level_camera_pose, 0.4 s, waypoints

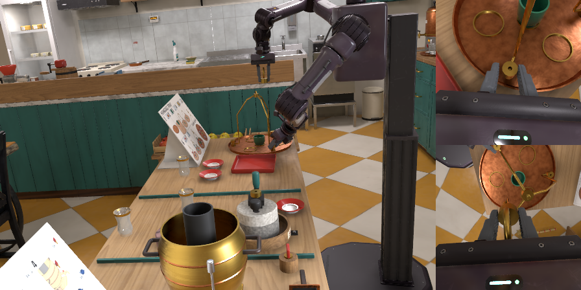R 189 324 1990, -1 100 0, -99 -1 14, 32. L 201 615 1858, -44 71 55, 78 0 63, 29. Base. Camera 651, -3 30 95, 100 10 0
R547581747499600500401499514032 L550654714456571555578500563029 B500500500

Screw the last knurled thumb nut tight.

R547581747499600500401499514022 L551654715450571550571500570015
